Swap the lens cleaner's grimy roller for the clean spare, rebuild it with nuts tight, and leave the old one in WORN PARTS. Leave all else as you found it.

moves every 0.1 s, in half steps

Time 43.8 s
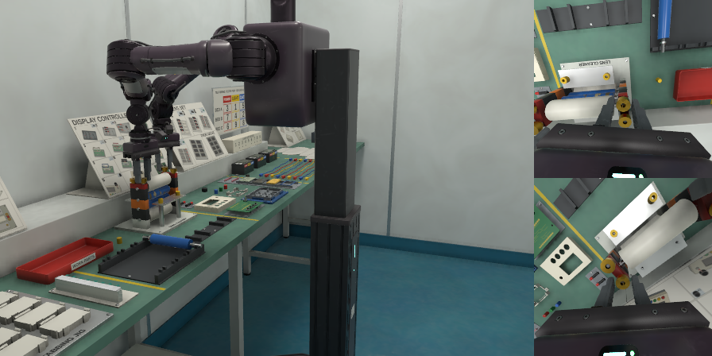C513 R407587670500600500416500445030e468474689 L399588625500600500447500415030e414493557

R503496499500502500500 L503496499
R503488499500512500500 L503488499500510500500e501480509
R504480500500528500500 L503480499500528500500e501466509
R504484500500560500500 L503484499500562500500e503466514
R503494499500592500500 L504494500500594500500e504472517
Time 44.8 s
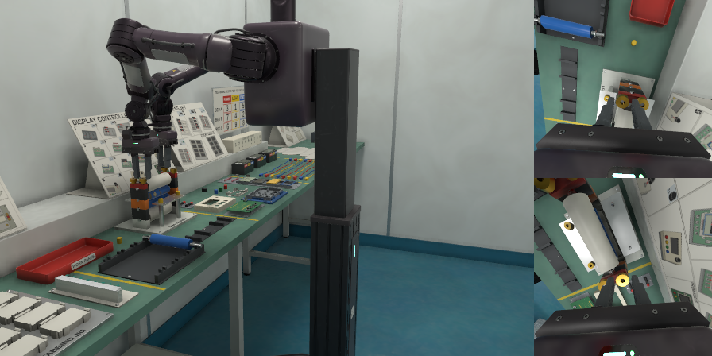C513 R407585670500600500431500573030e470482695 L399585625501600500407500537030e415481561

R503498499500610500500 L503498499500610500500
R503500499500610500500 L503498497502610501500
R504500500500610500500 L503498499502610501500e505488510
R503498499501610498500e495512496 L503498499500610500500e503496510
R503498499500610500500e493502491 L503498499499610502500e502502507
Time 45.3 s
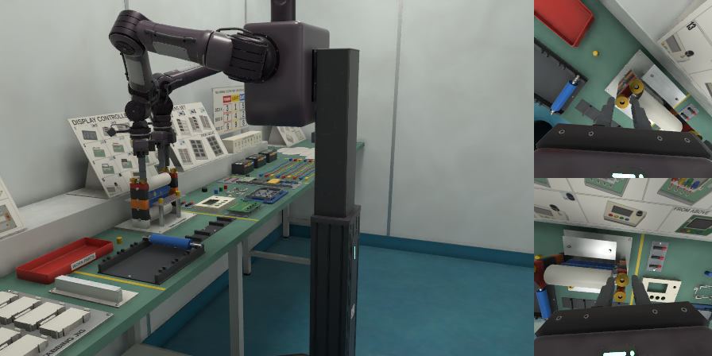C513 R407585670500600500529500596030e471489698 L399585625500600500486500599030e417476563

R501498496500610500500e494502493 L501498498502610501500e500504504
R503500499500604500500e494504493 L503500497500604500500e500504504
R503510499500574500500e494504493 L501510498500574500500
R504520500500542500482e491510490 L503520499500542500482e497524507
R503514499500518500500 L503514499500518500500e496522500
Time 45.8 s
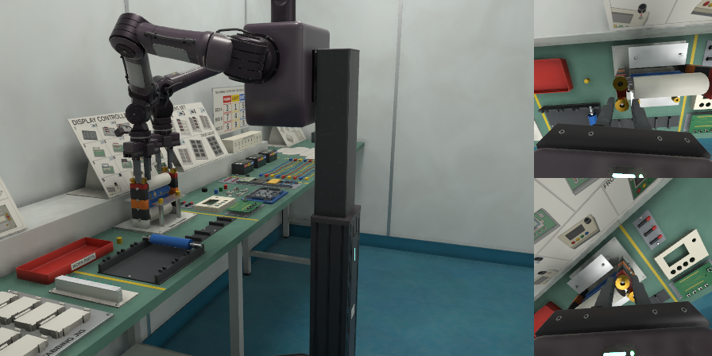C513 R407587670500600500584500555030e471489697 L399588625500600500553500585030e417478563

hold
hold
hold
hold
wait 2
R503498497500456500500 L504498500500456500500
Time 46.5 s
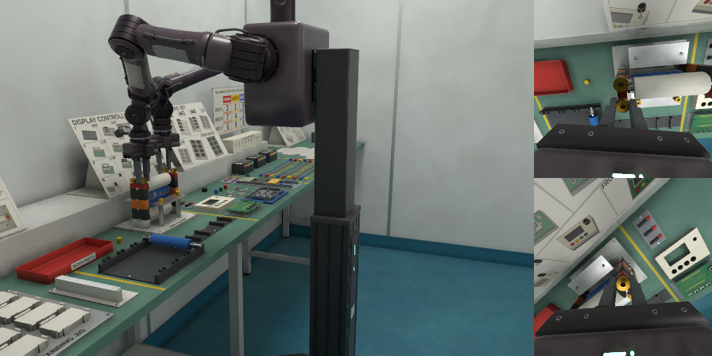C513 R407588670500600500584500555022e471490697 L399588625500600500553500585022e416478563

R503498497500414500500 L504498500500412500500
R503498497500398500500 L504498500500398500500
R503498497500398500500 L504498500500396500500
R504498500500396500500 L504498501500396500500e496526494
R504498500500396500500 L504498501500396500500
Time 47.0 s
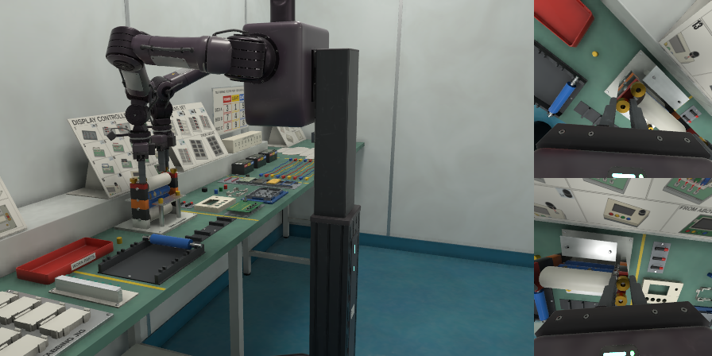C513 R407588670500600500508500600022e469484695 L399588625500600500466500594022e415486559

R504498500500398500500 L504498501500396500500
R504498500500398500500e492490486 L504498501500394500500
R504498500500396500500e496500494 L504498501500394500500e500522500
R504498501500396500500e497504497 L504498501500396500500e500508504
R504498501500398500500e497504497 L503498503500396500500e501498509
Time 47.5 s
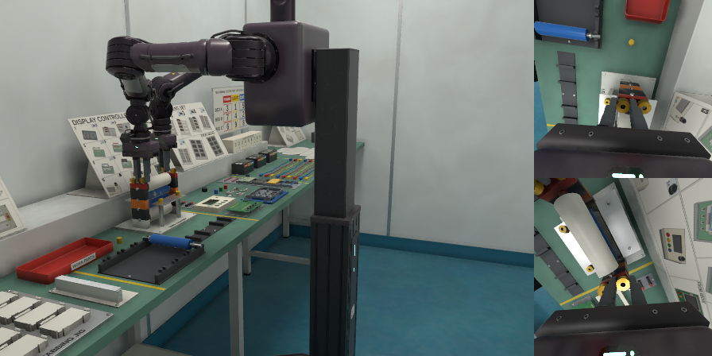C513 R407588670500600500422500562022e469481693 L399588624500600500403500524022e414491557

R504498501500398500500e497504497 L503498503500394500500e501500509
R504498501500398500500 L501498503500396500500e500504506
R502498501500396500500 L501498503500396500500e500504506
R501498503500396500500 L501498503500396500500e502502507
R501496503500404500500e493486485 L501498503500402500500e500502504
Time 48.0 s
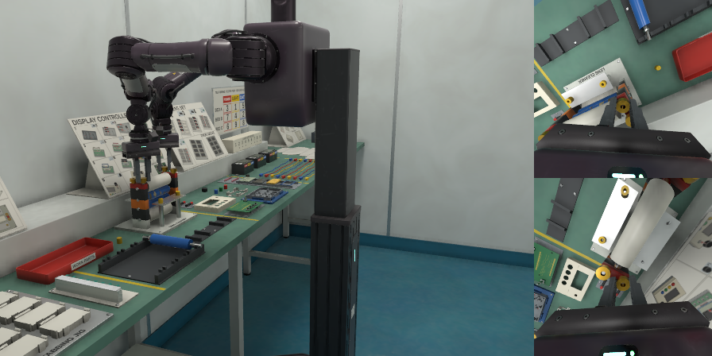C513 R407588670500600500405500469022e468477690 L399588625500600500426500433022e414491558

R502494501500442500500e496488488 L501494503502438501500
R502492501500480500500 L499490502
R502492501
L502494501
hold
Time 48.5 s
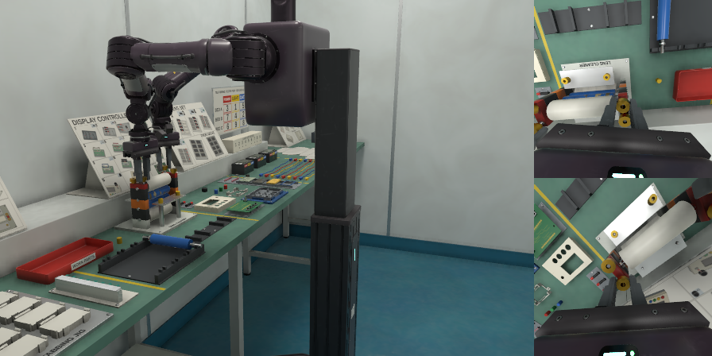C513 R407587670500600500416501445022e468474689 L399587625500600500447500415022e414491557

R502498501
R502496501 L502496501
R502486501 L502486501
R504474500499502502500 L503474499500502500500
R513466494499512502500 L508466495500514500500e502466501
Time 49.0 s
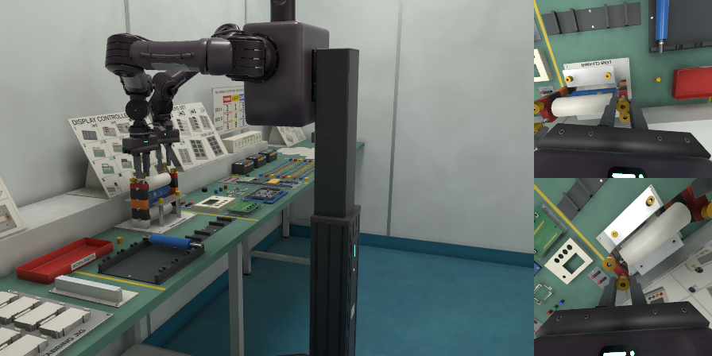C513 R408583670500600500415500447022e469473690 L399583625500600500445501417022e414490557

R529464485500528500500 L519466484500532500500e503452493
R551476472500550500500 L532476471499558502500e503460482
R569492459500570500500 L543492460500578500500e501478475
R580504453501586498500 L548502458500588500500e500484470
R582508452501594498500 L547504456500594500500
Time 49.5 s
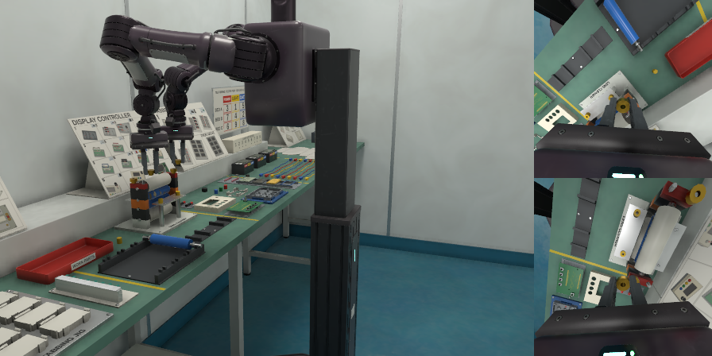C513 R424580660500600500400500506022e475472698 L409580616500600500405500468022e414480550

R577516454500596500500 L546508457500596500500
R567526457500596500500 L543512460500596500500
R555540463500596500500e495542507 L537524463498596499500
R541552470500596500500e492550504 L530536466500596500500
R531566475500596500500e488562498 L524548470500596500500
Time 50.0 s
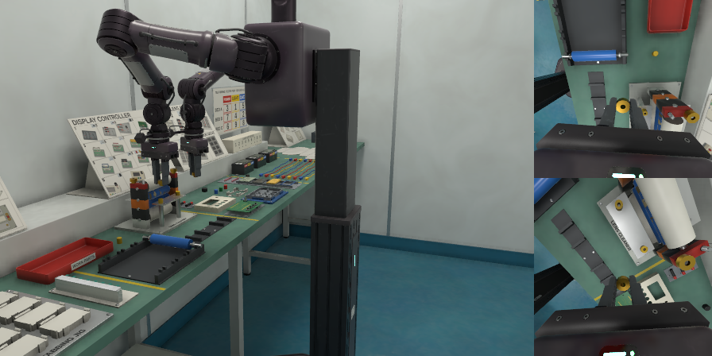C513 R439591650500600500443500582022e476483703 L419587606500600500417500556022e415477543

R523574479500598500500e489570496 L519558473500596500500
R518578479500598500500e492572493 L515564476500596500500e493550491
R518580481499594502500e495572490 L513566477502596501500e493574478
R518586481499584502500 L514566473502596501500e496570477
R516592485500570500500e498540493 L514568475502594501500e500566483
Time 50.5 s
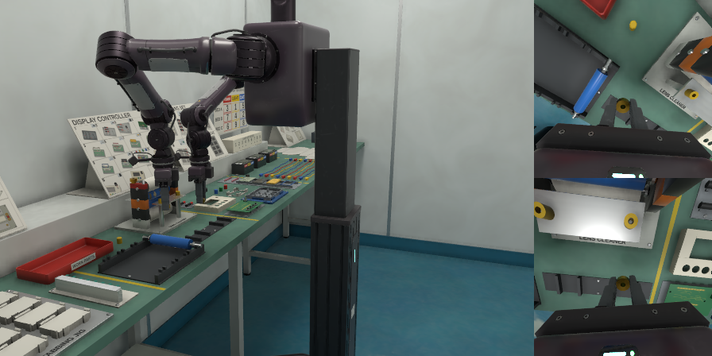C513 R444614645500600499526500597022e474503700 L423605599501600500493500600022e414490540

R510586491500542500500e500564478 L512578479499586502500e501568492
R503572497502514501500 L511586483499574502500e504564501
R504550501 L508582490500546500500
R499528502 L503568497
R500512500 L503550499
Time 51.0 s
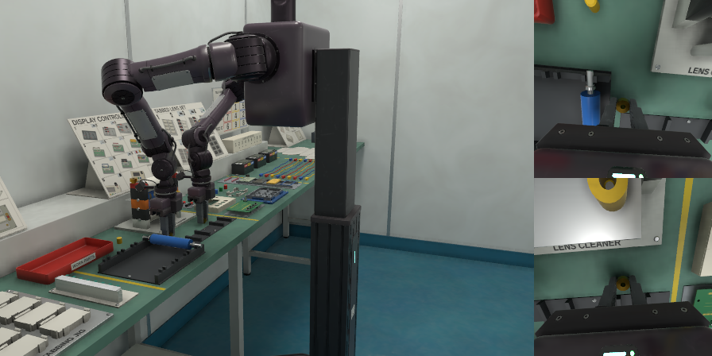C513 R444629644500600500537500593022e474514696 L424625596501600499537500593022e415506541

L502530501502500501500e506528502
R504498500500502500500 L502512501e504516495
hold
R502500501500500500500 L503500499
hold
R500500500500500500510 L503500499500502500510
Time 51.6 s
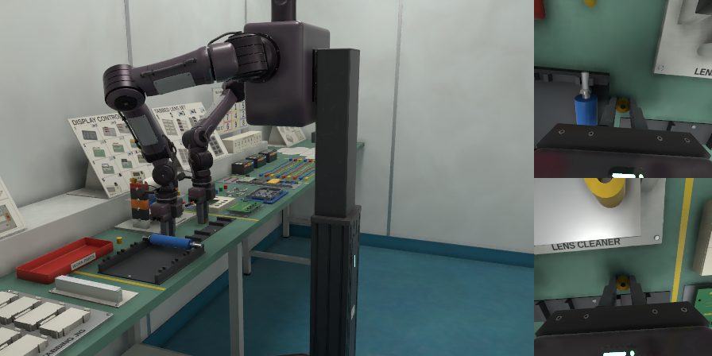C513 R444629644500600500537500593022e474515696 L424629596500600500537500593022e416509541

R500500500500500500508 L503500499500502500508
hold
hold
hold
hold
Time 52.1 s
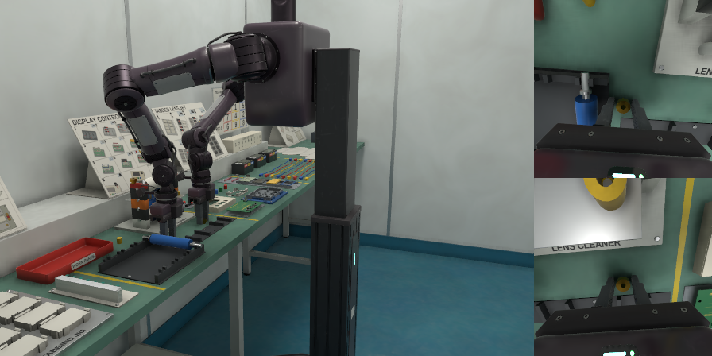C513 R444629644500600500538500593030e474515696 L424630596500600500538500593030e416509541

R504494500 L502494501
R504474500 L502474501
R500450500500504500500 L502450501500502500500
R499424504500518500500 L499422504500516500500
R497406507500538500500 L496406509500536500500
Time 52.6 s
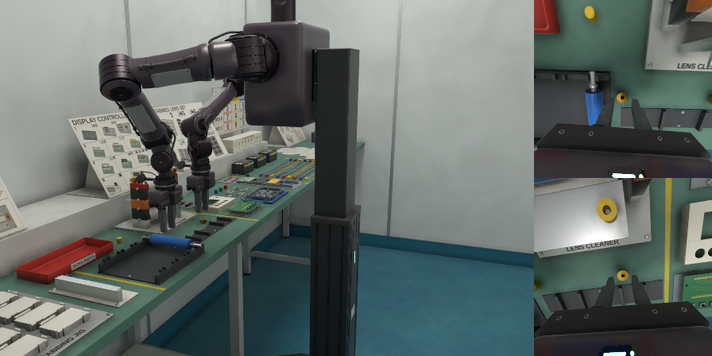C513 R444616645500600500547500588030e475510699 L424616597500600501546499589030e415503539

R491414512500564500500e511466523 L494412517499564502500
R490430515500586500500 L492426522499586502503
R487438517500596500500 L491434524498596499500e498440529
R487440517501598498503e508480512 L488436526498598499500e501436530
R487442517501598498500e498458506 L488436526500598500500e504440525
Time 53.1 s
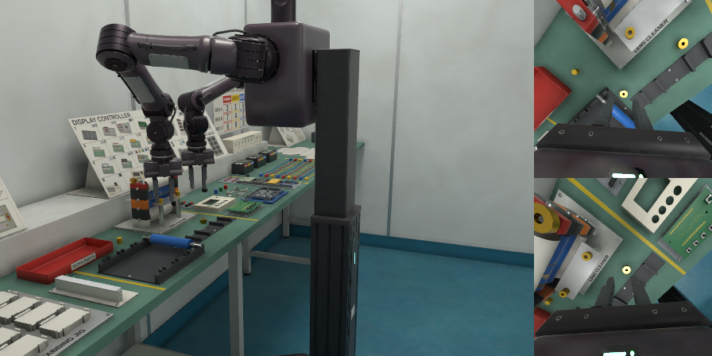C513 R440599649500600500594500534030e479503705 L421599602500600500594500534033e414486542

R485442516500596500500e497444503 L488438526500596500500e506444524
R488442515500596500500e499440504 L486440525500596500500e509446527
R485442516500598500500e498440499 L481442529500598500500e506470517
R477450521500598500500e498446495 L464452538500598500500e512456537
R467460526500598500500e495450492 L445466545500596500500e511464549
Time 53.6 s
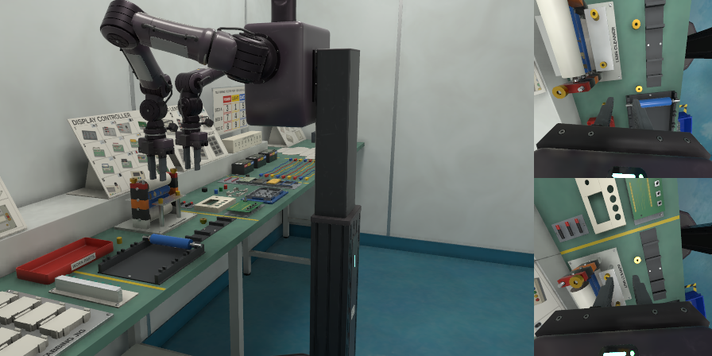C513 R434583654500600500578500438033e479487706 L413582612500600500578500438033e416472549

R453472534501598498500e492466488 L425478557500590500500e506492558
R440484540500596500500e488494487 L420492560500582500500
R438494541500590500500e486504486 L422496554500572500500
R444500537500578500500e480502480 L431500547500562500500
R459516525500556500500e480506480 L454516532501542503500
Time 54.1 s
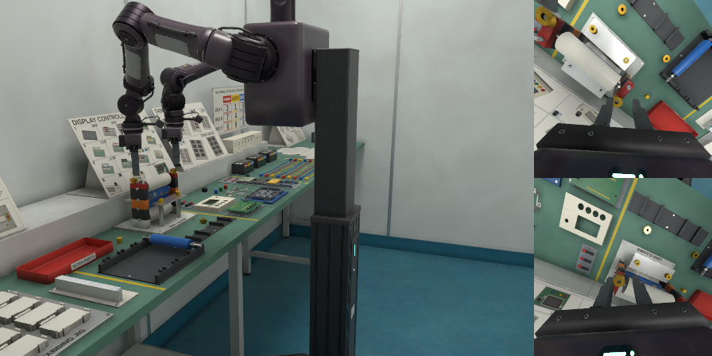C513 R418580665500600500507500400033e476483703 L392581627501600500521500402033e419471566

R478534513500534500500 L477532517501524503500
R492534505502516501500 L493536502500512500500
R498524499501504503479 L498526499502504501479
R501514498 L503514497
hold
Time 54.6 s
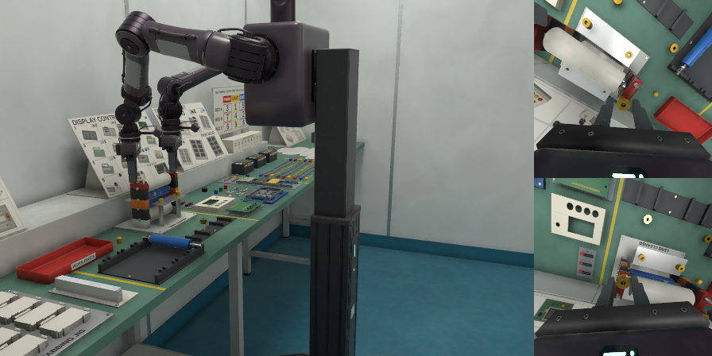C513 R416588666500600500497500400023e474487701 L390588628500600500513500401033e419476571

R503498499500500500500
R504498500
hold
hold
hold
R504498500500454500500 L502498501500452500500
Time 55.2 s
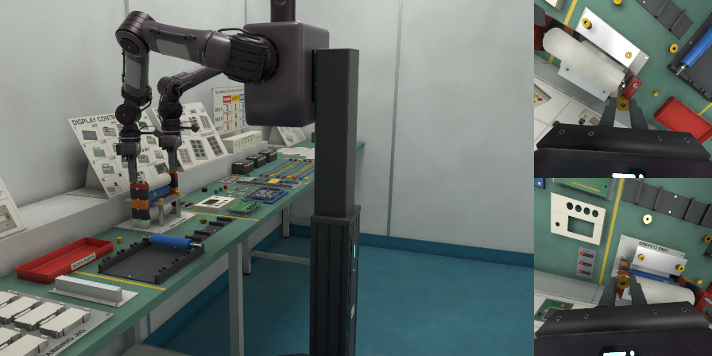C513 R416588666500600500501500400022e474487701 L390588628500600500518500402023e419476571

R504498500500410500500 L502498501500404500500
R503498499500394500500e489472483 L502498501500386500500
R503498499500392500500 L502498501500386500500
R503498499500390500500 L500498500500386500500
R504498501502392501500 L500498500500386500500
